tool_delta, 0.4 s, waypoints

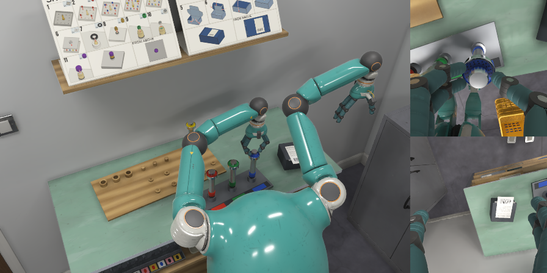R 568 970 1204, 0 100 0, -97 0 -26, 126, tips 0 -75 146, 12 74 147, -12 74 147. L 199 1179 1225, 0 100 0, 98 0 18, 32, tips 0 25 146, 12 -24 147, -12 -23 147. Base. Camera 1376, -1 67 74, 100 1 0

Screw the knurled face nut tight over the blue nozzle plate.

R500500500 L501499499500500400501t500500499i500500500m500500500 B500500500
